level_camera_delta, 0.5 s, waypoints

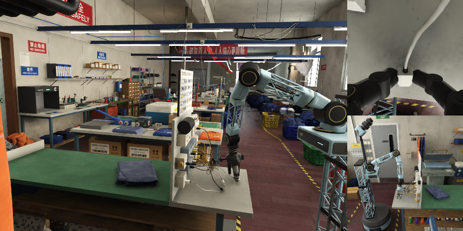R 446 664 1606, 18 98 1, 8 -2 100, 15, tips 0 -21 175, 30 96 176, 0 18 178, -30 95 176. Base. Camera 702, 0 15 99, 100 -3 0

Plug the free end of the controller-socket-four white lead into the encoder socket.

R469509503500493501485t500521490i500500500m500466482r500500500 B500500501
